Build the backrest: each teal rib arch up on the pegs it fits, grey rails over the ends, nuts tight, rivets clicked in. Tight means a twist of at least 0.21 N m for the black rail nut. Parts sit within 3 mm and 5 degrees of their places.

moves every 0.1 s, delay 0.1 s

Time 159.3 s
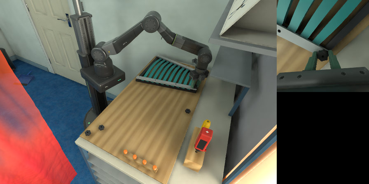C542 R599675456500600501598500521030e522580492

R498498500500520501500
R498498501500520501500
R498498501500519501500
R498498501500519501500
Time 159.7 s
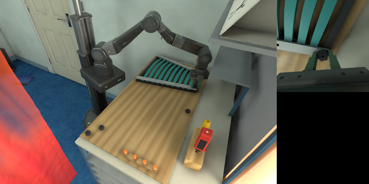C542 R599675456500600501600500492030e522580492

R498498501500520501500
R499499500500500500500
hold
hold
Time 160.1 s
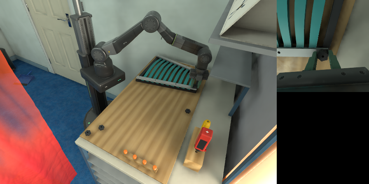C542 R599675456500600501599500484030e522580492

hold
hold
R499499500500496500514
R499499500500478500508
R499499500500459500500
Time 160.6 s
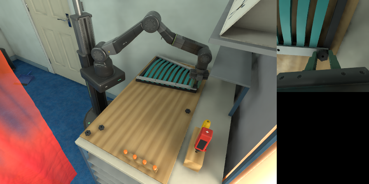C542 R599675456500600501600500498030e522580492

R499499500500449499500
R498499500500447499500
R498499500500447500500
R498499500500447500500
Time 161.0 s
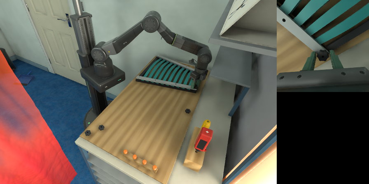C542 R599675456500600501573499568038e522580492

R499499500500447499500
R499498500500447499500
R498498500499447500500
R498499500499448500500
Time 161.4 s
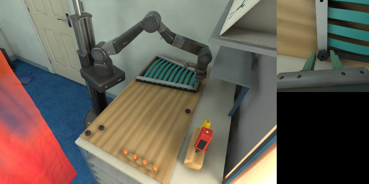C542 R599675456500600501504499600038e522580492

R499499500500448499500
R499499500500447499500
R499499500500447500500
R499499501500447500500
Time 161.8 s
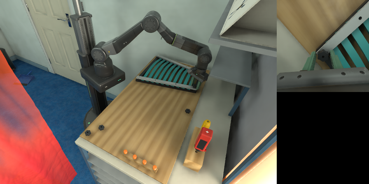C542 R599675456500600501432500573038e522580492

R498499500500447499500
R498499500500451499500
R499499500500469500500
hold
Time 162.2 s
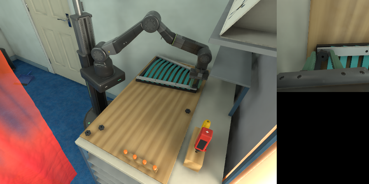C542 R599675456500600501401500517038e522580492

hold
R498498500500500499462
hold
hold
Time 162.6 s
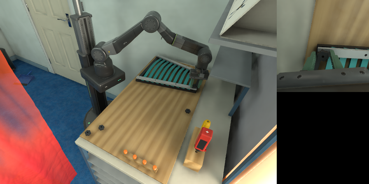C542 R599675456500600501401500515038e522580492

hold
hold
hold
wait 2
R498499500500525500500
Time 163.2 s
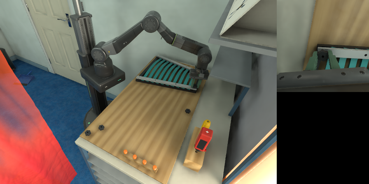C542 R599675456500600501401500515028e522580492

R498499500500549501500
R498499500500559501500
R499499500500559501500
R498499500500559501500
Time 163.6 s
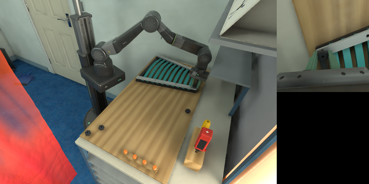C542 R599675456501600501433500574028e522580492

R498499500501560501500
R498499500501560501500
R498499500501560501500
R499499500501560501500
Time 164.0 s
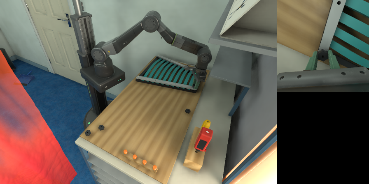C542 R599675456501600500515500599028e522580492

R499499500501560501500
R499499500501559500500
R499499500501557500500
R499499500501543500500
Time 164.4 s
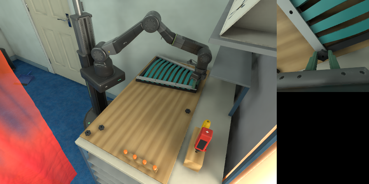C542 R599675456500600500586500551028e522580492

R499499500500528500500
R499499500500521500500
R499499500501520500500
R498499500501520500500
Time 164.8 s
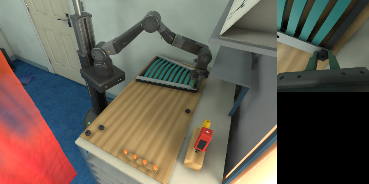C542 R599675456500600500599500510028e522580492

R498499500500520500500
R499499500500520500500
R499499500501519500500
R499499500501519500500
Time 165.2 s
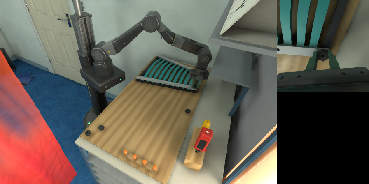C542 R599675456500600500598500481028e522580492

R499499500500520500500
R499499500500520500500
R499499500501522501500
R499499500500500500500
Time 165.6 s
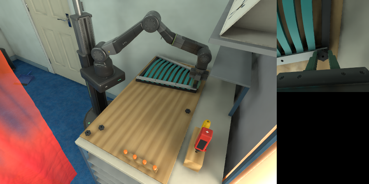C542 R599675456501600500588500453028e522580492

hold
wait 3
R499499500500500500515
R499499500500500500510
hold
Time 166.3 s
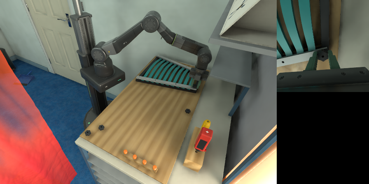C542 R599675456500600500590500456028e522580492

hold
hold
R498499500500486500500
R498499500500465499500
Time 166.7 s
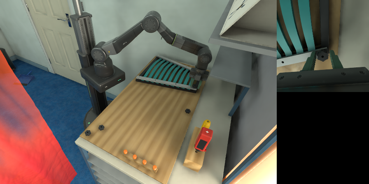C542 R599675456500600500591500458038e522580492

R498499500500452499500
R498498500499448500500
R499499500499447500500
R499499501500447500500
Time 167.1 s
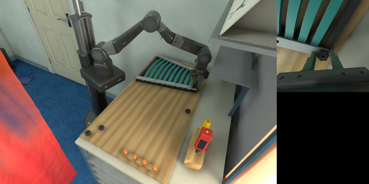C542 R599675456501600500596499527038e522580492

R499499500500447500500
R499499500500447500500
R498499500499447500500
R498499500499447499500
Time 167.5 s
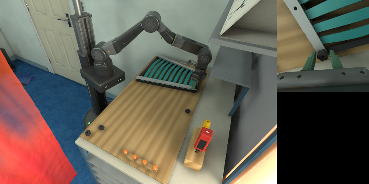C542 R599675456500600500549499587038e522580492

R499499500500447499500
R499499500500448500500
R499499500499448500500
R498499500499447500500
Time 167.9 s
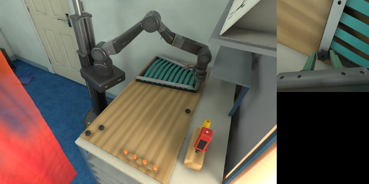C542 R599675456501600500474500596038e522580492

R498499500500447500500
R499499500500447500500
R499499500500461500500
R499499500500482500500
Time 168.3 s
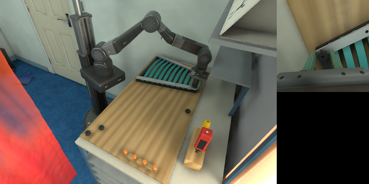C542 R599675456500600500414500551038e522580492

hold
R498499500500500499462
hold
hold
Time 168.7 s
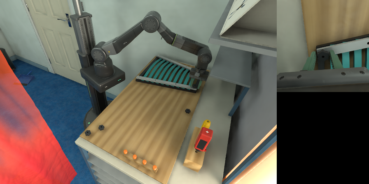C542 R599675456501600501410501544036e521580492

hold
hold
hold
R499499500500525500500
R499499500500550500500
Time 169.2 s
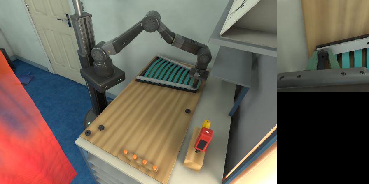C542 R599675456501600501412501547028e521580492

R499499500500559501500
R499498500501560500500
R499498500501560500500
R499498500501560500500
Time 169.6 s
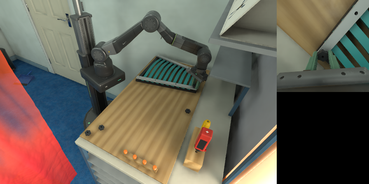C542 R599675456501600500480500598028e522580493

R499498500501561500500
R499498500501561500500
R499498500501560500500
R499498500501560499500
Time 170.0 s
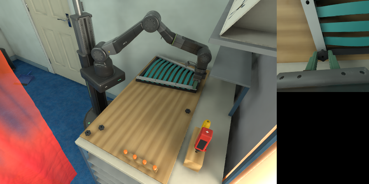C542 R599675456500600499564500577028e522580493

R499498500501560499500
R499498500501560499500
R499498500501561499500
R499498500501561499500
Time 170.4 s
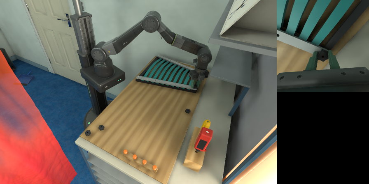C542 R599675456500600500600500499028e522580493

R499498500501560499500
R499498500501556499500
R499498500501536499500
hold
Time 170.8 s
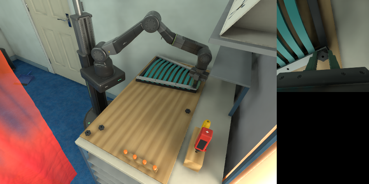C542 R599675456500600500566500425028e522580493

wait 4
R499497500
hold
hold
R499497500501506499500
R499497500501511499515
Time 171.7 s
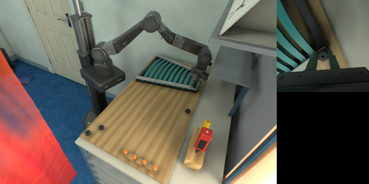C542 R599675456500600500562500422028e522580493

R499497500501508499510
hold
hold
hold
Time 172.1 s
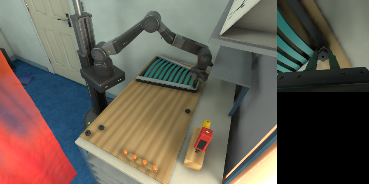C542 R599675456500600500555500416037e522580492

R498499501500500500500
hold
hold
hold
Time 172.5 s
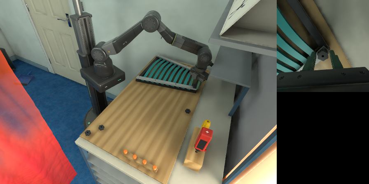C542 R599675456501600500555500416038e522580493

hold
hold
R499500500
hold
R498500500
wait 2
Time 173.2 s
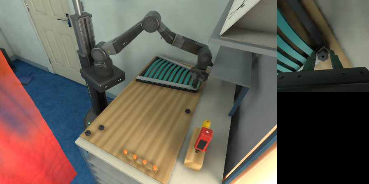C542 R599675456500600500555500416038e522580493

R499499500
R499499500500488500500
R499499500500465500500
R499499500500449500500
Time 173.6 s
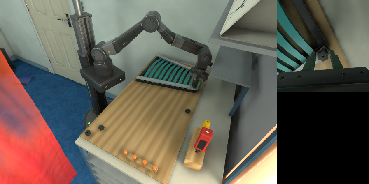C542 R599675456500600500573500431038e522580493

R499499500500444499500
R498499500500444499500
R498499500499444500500
R499499500499444500500
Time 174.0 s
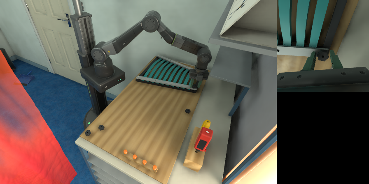C542 R599675456501600500600499507038e522580492

R499499501500443500500
R498499500500443500500
R498499500500444500500
R499498500499444500500
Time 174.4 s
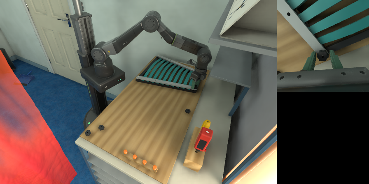C542 R599675456501600500561499579038e522580492

R499499500499444500500
R499499500500444500500
R499499500500444500500
R499499500500443499500
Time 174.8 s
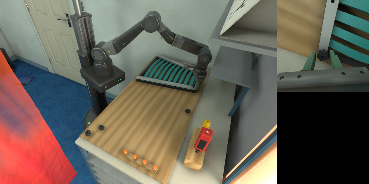C542 R599675456500600500483500598038e522580492

R498499500500443499500
R498499500499444500500
R499499500499444500500
R499499500500444500500
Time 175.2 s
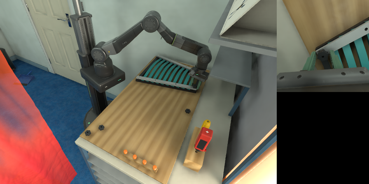C542 R599675456500600500415500553038e522580493

R498499500500444500500
R498499500500456499462
R499498500500478499500
hold
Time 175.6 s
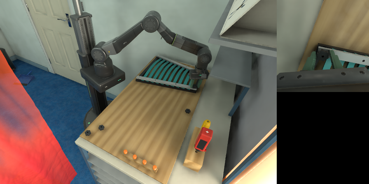C542 R599675456501600501400501495032e522580492

R499499500
hold
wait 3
R499499500500523500500
R499499500500545500500
